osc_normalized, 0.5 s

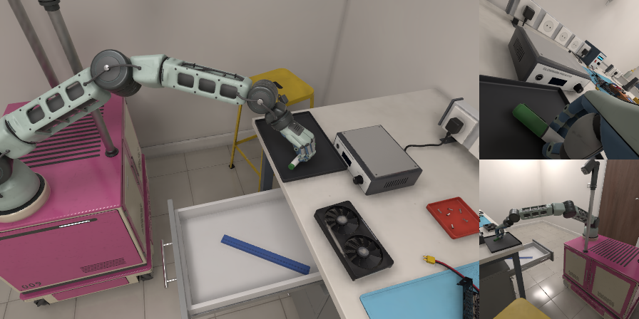R 478 845 329, 6 18 -98, 74 65 17, 13, tips 12 24 105, 18 50 106, 3 49 105, -11 49 101, -23 45 92. Camera 1069 494 972, -68 18 -71, 25 97 0

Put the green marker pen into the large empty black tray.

[-0.002, 0.000, -0.002, 0.000, 0.000, 0.000, 0.22, 0.000, -0.071, 0.003, 0.002, 0.071, 0.003, -0.001, 0.068, 0.004, 0.000, 0.068, 0.007, -0.001, 0.085, 0.000]
